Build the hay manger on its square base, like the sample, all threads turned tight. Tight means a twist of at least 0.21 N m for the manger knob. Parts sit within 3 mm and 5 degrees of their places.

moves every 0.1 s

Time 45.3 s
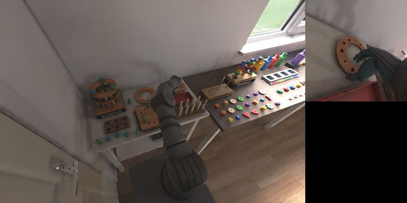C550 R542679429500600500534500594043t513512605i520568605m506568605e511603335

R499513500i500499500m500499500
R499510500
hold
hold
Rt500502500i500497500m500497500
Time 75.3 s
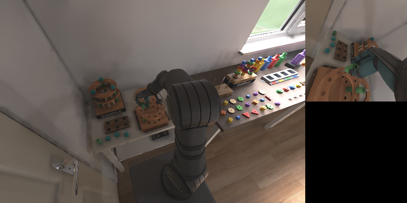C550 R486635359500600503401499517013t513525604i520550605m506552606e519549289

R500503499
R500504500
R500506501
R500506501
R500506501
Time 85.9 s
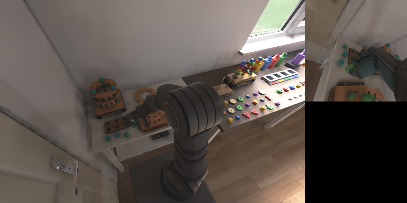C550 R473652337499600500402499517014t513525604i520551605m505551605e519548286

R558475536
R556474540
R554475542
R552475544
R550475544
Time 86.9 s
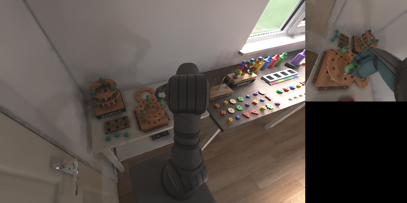C550 R512634367500600499401500517014t513525604i520551605m505551605e519552300

hold
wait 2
R500500501
hold
R500500501501500500500
R499501500502500501500
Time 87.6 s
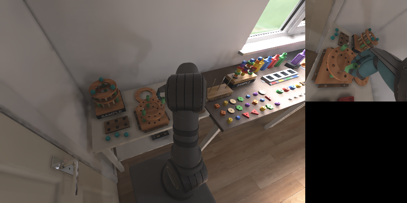C550 R514635369500600500402500517014t513525604i520551605m505551605e519553301

R499503500503500501500
R499504500
R500505501
R500506501
R501506501
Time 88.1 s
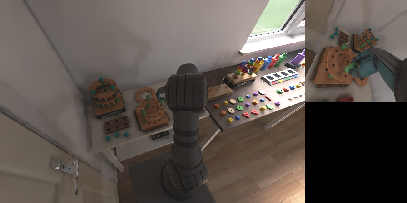C550 R514637369499600502402499517014t513525604i520551605m505551605e519553301

R501506500
R500505500
R500503500
hold
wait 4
R499500500
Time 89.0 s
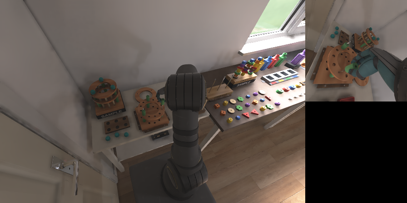C550 R514639369499600502402499517014t513525604i520551605m505551605e519554302

hold
hold
hold
hold
R501509500
R501519500
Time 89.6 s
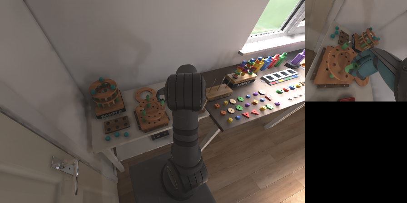C550 R514640369499600502402499517014t513525604i520551605m505551605e519554302

R500530500
R500536501
R500533500
R500525500
R500514500
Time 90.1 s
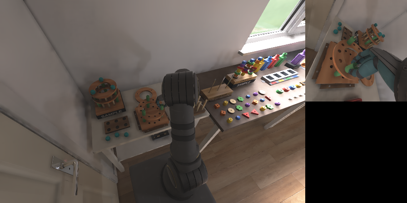C550 R514652369499600502402499517014t513525604i520551605m505551605e518558309

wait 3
Rt500507498i499496499m500496498
Rt500502500i500499500m500498500
Rt500499500i500501500m500501500
Rt500499500i500501500
Rt500498500i500502500m500502500
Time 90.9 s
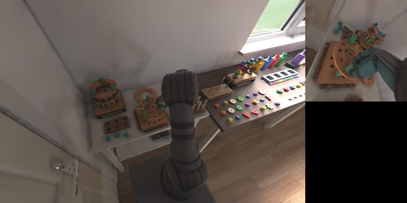C550 R514653369499600502402499517017t513523604i521553605m505553605e518558310

Rt500498500i500503500m500503500
Rt500494500i500507500m500508500
Ri500507500m500508500
hold
Ri499503500
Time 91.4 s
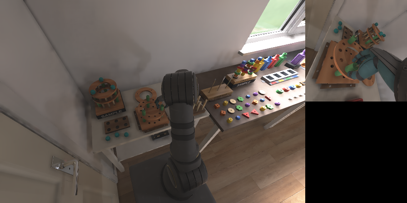C550 R514653369499600502402499517031t513517604i521560605m505561605e518558310

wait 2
Rm501500500
hold
R500498500
R500492500
R501482500
R505468501
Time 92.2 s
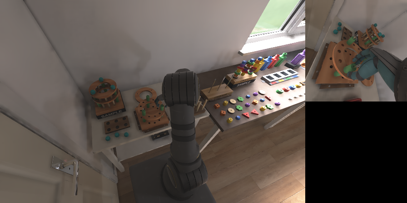C550 R514650369499600502402499517033t513516604i520562605m506562605e518557308

R512459500t500502500i500498500m500497500
R528463500499503500500i501500500m500499500e508492486
R545475498499507500500t500506500i500498500m500497500e509497495
R557494498498510500500t500503500i500497500
R561509498498510500500t500502500i500499500
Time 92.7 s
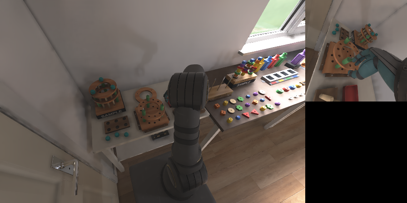C550 R529639369499600501403499525025t513521604i520559605m506559605e522554304

R557517498498510500500i500499500m500499500
R549519498499508500500t500501500m500499500
R535519499499506499500t500506499i500497500m500497499
R521519499t500501500i500500501m500499500
R510514500t500504500i500498500m500498500
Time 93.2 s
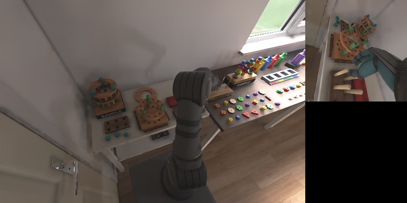C550 R544646368499600500406500533020t513524604i520558605m506556605e526559312

Rt500497501i500499500m500501501
Ri500499500
Ri500501500
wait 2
R500508501t500503500i500498500m500498500
R499517500t500507498i500496499m500496498
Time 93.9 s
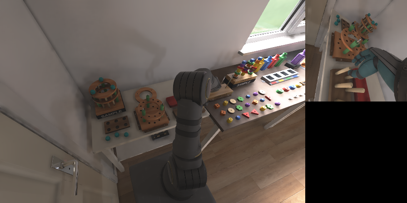C550 R545649368500600500406500534023t513522605i520558605m506557606e527560313

R499524500t500502500i500499500m500499500
R499524500501500500500t500504499i500498499m500498499
R500517500t500498501i500499501m500500501
Rt500501500i500499500m500499500
Rt500498500m500500501
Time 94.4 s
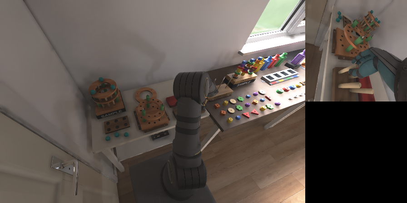C550 R545656368500600500406500534017t513525604i520555605m506554605e527563317

Rt500502500i500497500m500497500
Rt500504500i500496500m500495500
Ri500496500m500494500
Rt500504500i500495500m500495500
Rt500504500i500495500m500494500
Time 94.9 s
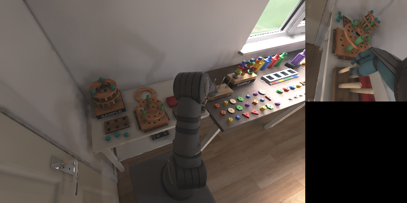C550 R545657368500600500406500534008t513529604i520550605m506549606e528563317

Rt500499500i500495500m500499499
Rt500501500i500499500m500498499
Rt500506498i499499499m499497498
Rt501511496i499498498m499495498
Rt501509497m499496498
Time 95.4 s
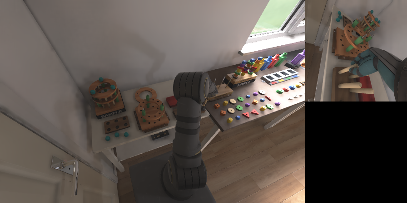C550 R545657368500600500406500534005t513529604i520548605m505547605e528563317

Ri499497499
Ri499496499
Rt500507498
hold
hold
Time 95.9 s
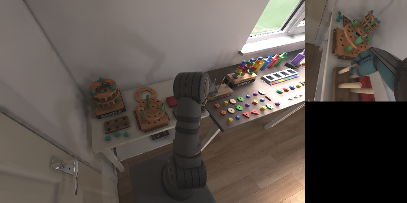C550 R545657368500600500406500534005t513530604i520547605m505547605e528563317

R500491501
R500479501
R499461501
R498447501e495482477
R492437505
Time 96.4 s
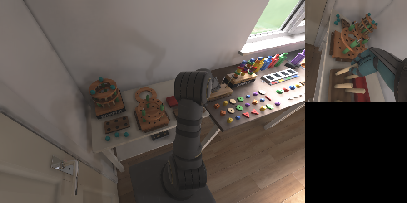C550 R545647368500600501406500534005t513530604i520547605m505547605e527559312

R484435510
R471442519500500501500t499508498
R460453527
R449467533t499507498
R442478536501500501500m500496499
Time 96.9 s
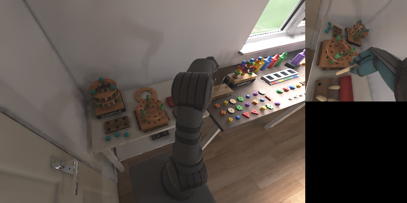C550 R535626374500600501406500534005t512530604i520547605m505547605e523554304

R437485533
R434488528
R431488519501500502500t500508497m500495498
R430488510502500502500t500509497i499496499e481499492
R429491501
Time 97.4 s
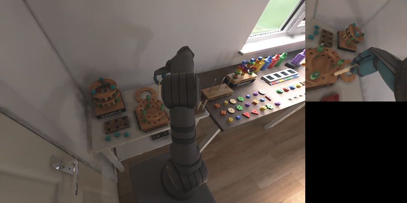C550 R506619386498600502406498534004t512530604i520547605m505547606e517555305

R432497495
R444513493501501501500
R460528494
R477535496
R490532498
